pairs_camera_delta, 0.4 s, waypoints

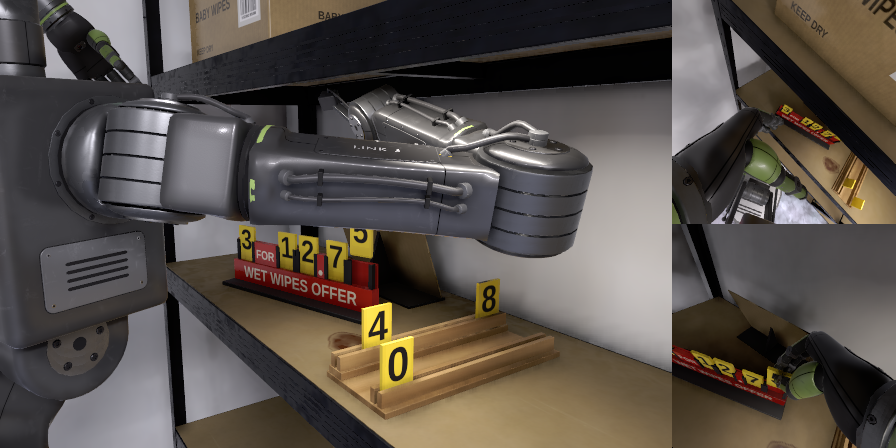R 45 -8 883, -35 81 47, 64 -16 75, 0, tips 15 38 124, 24 53 125, 6 53 125, -10 42 56, -22 42 51. L -324 -224 862, 71 67 -21, -4 -26 -96, 96, tips 15 12 123, 21 -106 124, 4 -106 125, -13 -107 122, -28 -104 102. Base. Camera 318, -1 -98 -18

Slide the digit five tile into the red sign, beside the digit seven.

R: position x=-1 y=+1 z=+0 rotation rx=+0.7 ry=+0.9 rz=-0.6 thumb thumb_x=+2 thumb_y=+18 thumb_z=-8 index index_x=-2 index_y=-10 index_z=-4 middle middle_x=-1 middle_y=-10 middle_z=-5 ring ring_x=+0 ring_y=-1 ring_z=+1 little little_x=+0 little_y=+0 little_z=+0 | L: position x=+0 y=+0 z=+0 rotation rx=+0.1 ry=+0.0 rz=+0.0 | base forward=+0 left=+0 turn_left=+0.0
